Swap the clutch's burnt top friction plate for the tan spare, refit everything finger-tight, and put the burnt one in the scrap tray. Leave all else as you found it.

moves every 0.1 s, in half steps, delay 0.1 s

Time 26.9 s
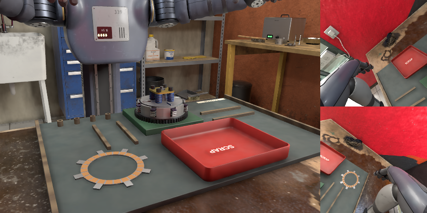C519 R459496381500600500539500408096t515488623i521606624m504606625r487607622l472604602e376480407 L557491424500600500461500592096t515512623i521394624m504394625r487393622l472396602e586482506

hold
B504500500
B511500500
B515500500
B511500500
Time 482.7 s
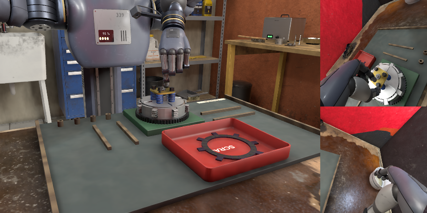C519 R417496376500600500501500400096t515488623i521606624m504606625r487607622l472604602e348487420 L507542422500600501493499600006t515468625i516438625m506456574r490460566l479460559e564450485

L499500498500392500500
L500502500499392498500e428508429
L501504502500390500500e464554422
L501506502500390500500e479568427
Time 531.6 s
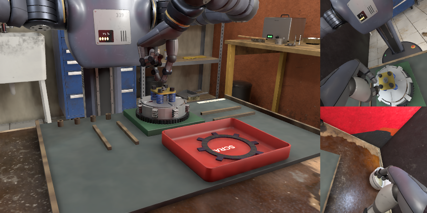C519 R417496376500600500501500400096t515488623i521606624m504606625r487607622l472604602e349488420 L502536411500600500577500437002t515466624i516441625m506457571r490459564l478460556e562493458

L498504507501404502500m500500502r500500501l500500502e564490568
L498506507500402500500m500500502
R500500500 L498504507498400501500m500500502
L497504508498404501500e534454562
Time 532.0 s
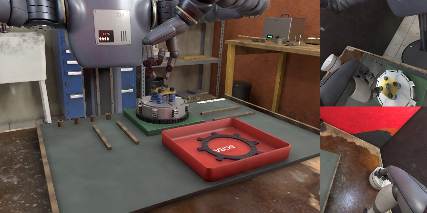C519 R417496376500600500501500400096t515488623i521606624m504606625r487607622l472604602e349488420 L502536412501600501600499501006t515468624i515439625m506457572r490460566l478460559e574490471

L497502508498416501500e517432549
L498502505498424501500
L498502505501428502500e491436523
L498504505501430502500
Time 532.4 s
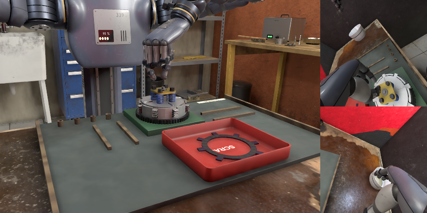C519 R417496376500600500501500400096t515488623i521606624m504606625r487607622l472604602e349488420 L502537413501600500578499562006t515468624i515438625m507457574r490460566l478460559e578478481

L497502503500432500500e470434501
L497502503500430500500
R500500500 L498502505500426500500
L498504505500422500500e457468467
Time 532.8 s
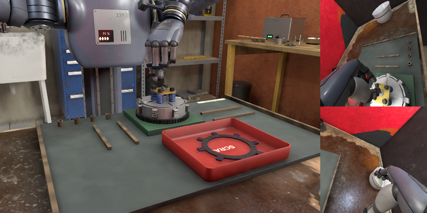C519 R416496376500600500501500400096t515488623i521606624m504606625r487607622l472604602e349488420 L501538415500600500537499593006t515468624i515438625m507457574r490460566l478460559e573465482

L497504503500414500500
L495502504500406500500e427468444
L496502506500402500500
L496504506500402500500e414478443
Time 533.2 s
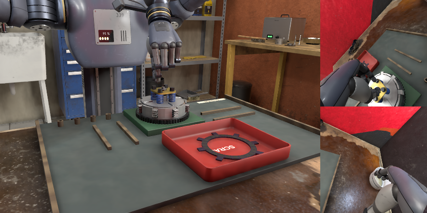C519 R417496376500600500501500400096t515488623i521606624m504606625r487607622l472604602e349488420 L500538416500600500474500596006t515468624i515438625m507457574r490460566l478460559e561458473

L496506506500402500500
L498506507500400500500e421498451
L497506508502400499500
L496504506503404501500
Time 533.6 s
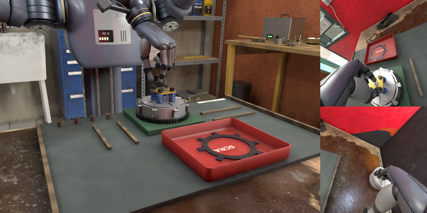C519 R417496376500600500501500400096t515488623i521606624m504606625r487607622l472604602e349488420 L500539417500600499415500553006t515468624i515438625m507457574r490460566l478460559e544455461

L496504506501416502500e457514471
L498504505500430500500
L500502504500460500500
L501500502500488500500
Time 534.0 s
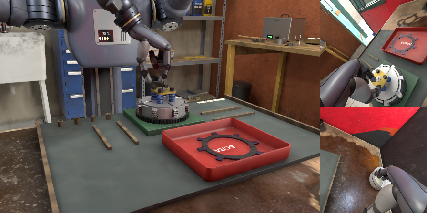C519 R417496376500600500501500400096t515488623i521606624m504606625r487607622l472604602e349488420 L499540418500600500400500491006t515468624i515438625m507457574r490460566l478460559e534458455

L500500500500498500500
hold
L500500500500504500500
L500500500500518500500
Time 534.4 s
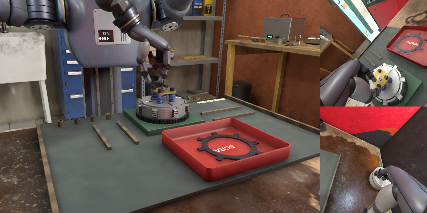C519 R417496376500600500501500400096t515488623i521606624m504606625r487607622l472604602e349488420 L499540418500600500401500485006t515468624i515438625m507457574r490460566l478460559e533459454

L500500500500532500500
L500500500500538500500
L500502500500538500500
L500502500500538500500
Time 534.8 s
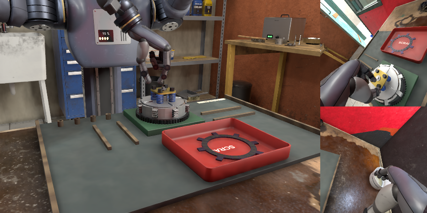C519 R417496376500600500501500400096t515488623i521606624m504606625r487607622l472604602e349488420 L499540418500600500400500502006t515468624i515438625m507457574r490460566l478460559e535458455

L500502500500540500500
L501502502500540500500
L501502502500536500500e516492515
L500512500500524500500
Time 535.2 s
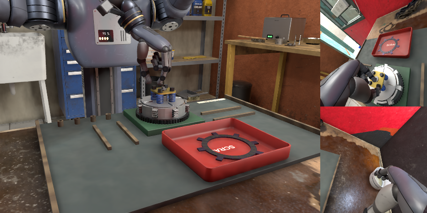C519 R417496376500600500501500400096t515488623i521606624m504606625r487607622l472604602e349488420 L499541418500600500406500535006t515468624i515438625m507457574r490460566l478460559e540457458

L500520500500512500500
L500514500
hold
Li500497501
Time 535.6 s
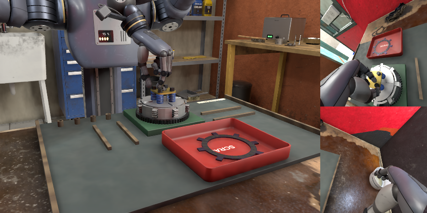C519 R416496376500600500501500400096t515488623i521606624m504606625r487607622l472604602e349488420 L499544418500600500411500546005t515468624i516440625m507457574r490460566l478460559e541457458

Lt500496500i500501501
Li500502501
Lt500496500i500503500
Lt499500500i501505500
Lt500501500i501505500
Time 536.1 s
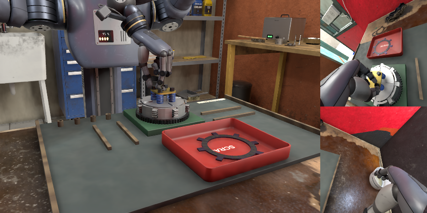C519 R417496376500600500501500400096t515488623i521606624m504606625r487607622l472604602e349488420 L499544418500600500411500546001t515466625i516442626m507457574r490460566l478460559e541457458

Li501505500
Lt500493498i500504498
L498504501t501487496i501508496m500500498r500500497l501500498
Lt501483495i502513494m500500497
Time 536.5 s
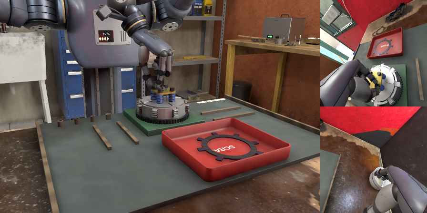C519 R417496376500600500501500400096t515488623i521606624m504606625r487607622l472604602e349488420 L499543418500600500411500546000t515466624i516445626m507457574r490460566l478460559e541457458

Lm500500497r500500497l501499497
Lt501486496m500500497r500500497
Lm500500497l500500498
Lm500500497r500500497l500500498
L500502500501506502500
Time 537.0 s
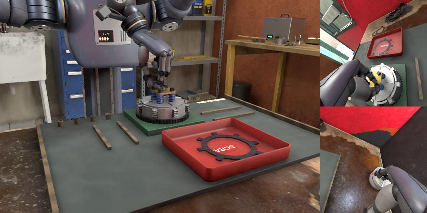C519 R417496376500600500501500400096t515488623i521606624m504606625r487607622l472604602e349488420 L499544418500600500411500546000t515464624i516445625m507457570r490460562l479460556e541457458

L500502500500528500500m500500497r500499497l500499498
L500502500500552500500
L500502500500562500500e544498526
L500502500500564500500t502487495m500500497r500499498l500499498
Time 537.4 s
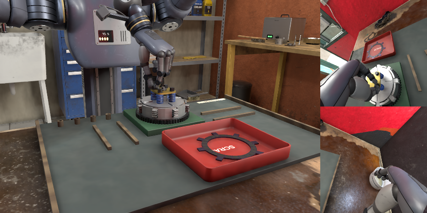C519 R416496376500600500501500400096t515488623i521606624m504606625r487607622l472604602e349488420 L499544418500600500426500567000t515464624i516445625m507457566r490459558l478459553e545457461

L500502500500564500500
L500502500500560500500e550506535
L500502500501538502500m500499499r500499499
L500502500501514502500
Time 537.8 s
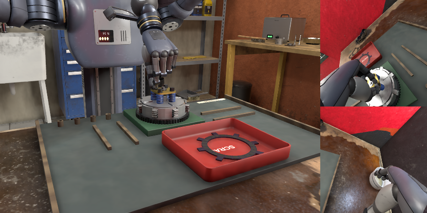C519 R417496376500600500501500400096t515488623i521606624m504606625r487607622l472604602e349488420 L499544418500600500462500593000t517464624i516444625m507456564r490458557l478458551e556458467

hold
Lt498487496m500499499
L500502500500506500500
L499502498500534500500
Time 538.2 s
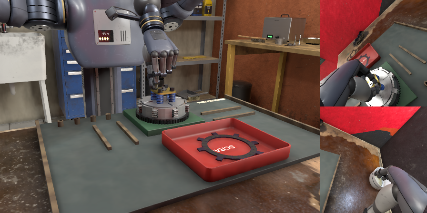C519 R417496376500600500501500400096t515488623i521606624m504606625r487607622l472604602e349488420 L499544418500600500465500594000t517464624i516444625m507455563r490457556l478458551e557458469

L500502500500556500500
L500502500500542500500e531508525
hold
hold
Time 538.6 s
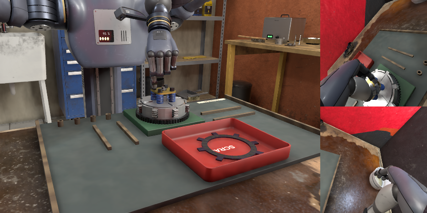C519 R417496376500600500501500400096t515488623i521606624m504606625r487607622l472604602e349488420 L499544418500600500492500600000t517464624i516444625m507455563r490457556l478458551e564460474

hold
L500502500501522502500
L500502500501544502500
L500502500500550500500
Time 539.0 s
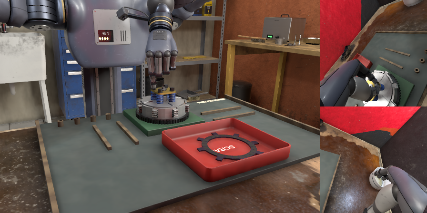C519 R416496376500600500501500400096t515488623i521606624m504606625r487607622l472604602e349488420 L499544418500600500505500600000t517464624i516444625m507455563r490457556l478458551e565460475

L500502500500546500500e519504523
L500502500500530500500
hold
hold
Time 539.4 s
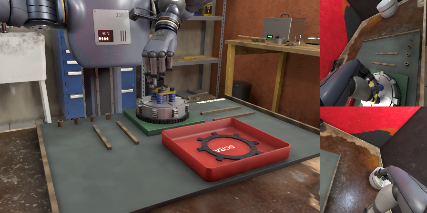C519 R416496376500600500501500400096t515488623i521606624m504606625r487607622l472604602e349488420 L498544418500600500532500595000t517464624i516445625m507455563r490457556l478458551e570462479

Lt497488496
Lt497491497i502510496
Lt499497499i501504499
Lt500501500i500499500
Lt500502500i499498500
Lt500503500i499497500
Li499497500
hold
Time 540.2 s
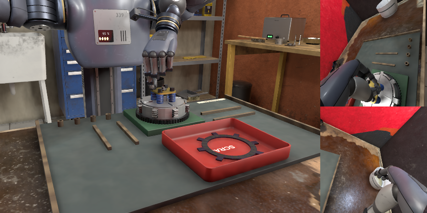C519 R416496376500600500501500400096t515488623i521606624m504606625r487607622l472604602e349488420 L499544418500600500532500595002t518466624i516443625m507455563r490457556l478458551e570462480

Lt500502500i500498500
L502496499500498500500t499502500i500498500
L502476499500488500500
L501458497500474500500t499500500i500498500m500500502r500501502l500501501
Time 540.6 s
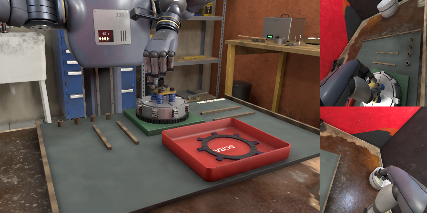C519 R417496376500600500501500400096t515488623i521606624m504606625r487607622l472604602e349488420 L499543418500600500530500595006t517469624i516440625m507455563r490457556l478458551e570462480

L502468495500448500500t499499500m500503504r500501504l501502505e466464489
L505488490500422500500t499499500m500501505l500501503e446464465
L506498487500412500500t499499500m499501508r500501506l501501505e432470451
L506502487500410500500t499500500l500501504e424476447
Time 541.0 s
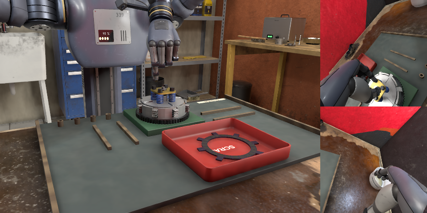C519 R417496376500600500501500400096t515488623i521606624m504606625r487607622l472604602e349488420 L500537417500600500493500600005t516468624i516439625m507457566r490459560l478460555e563455477

L507502489500408500500t499500500r500501505e420482447
L507500489499408498500m500500502r500500502l500501502e421490451
L505502490499410498500m500500502r500500502e427500453
L504502488500410500500m500500502l501500501e434508457
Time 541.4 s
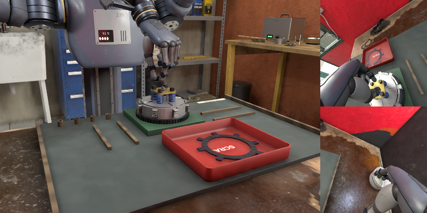C519 R417496376500600500501500400096t515488623i521606624m504606625r487607622l472604602e349488420 L501538414500600500425500566005t515468624i516438625m506457572r490460565l478461559e547451466

L506502487500410500500e442514460
L507504489502412499500e452520465
L505510492500428500500e465522470
L504514494500448500500e478522476
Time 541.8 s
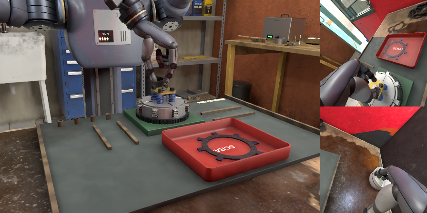C519 R416496376500600500501500400096t515488623i521606624m504606625r487607622l472604602e349488420 L502538411500600500400500505005t515468624i516438625m506457574r490459566l479461559e534454458

L503510497500472500500e489514487
L502504499500490500500
hold
hold
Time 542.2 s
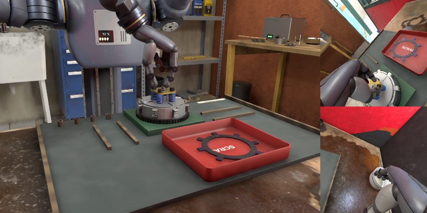C519 R417496376500600500501500400096t515488623i521606624m504606625r487607622l472604602e349488420 L503540411500600500401500486005t515468624i516438625m506457574r490459566l479461559e531457455

L500502500500486500500e505516492
L500506500500472500500e511530483
L500516500500478500500
L500524500500490500500
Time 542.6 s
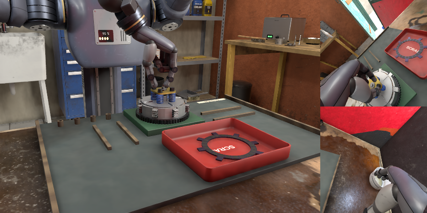C519 R417496376500600500501500400096t515488623i521606624m504606625r487607622l472604602e349488420 L503541411500600500404500474005t515468624i516438625m506457574r490459566l479461559e532460453

L500516500
hold
Lt500496500i500503500
hold
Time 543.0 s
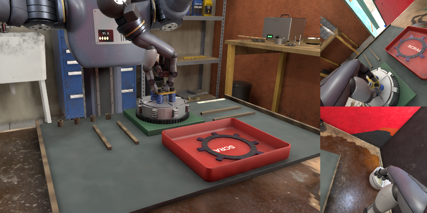C519 R416496376500600500501500400096t515488623i521606624m504606625r487607622l472604602e349488420 L503544411500600500404500471005t515468624i516439625m506457574r490459566l479461559e532463451

Lt500496500i500504500
Lt499501500i500504500
Lt500501500i501504500
Li501505500
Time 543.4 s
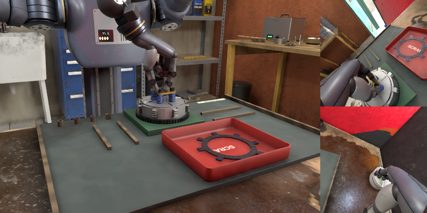C519 R416496376500600500501500400096t515488623i521606624m504606625r487607622l472604602e349488420 L503544411500600500404500471002t515466625i516442626m506457574r490459566l479461559e532463451

Li501505500
Li500506500
Lt500495499i500504498
L498504501t500490497i501509496m500500498r500500498l500500498
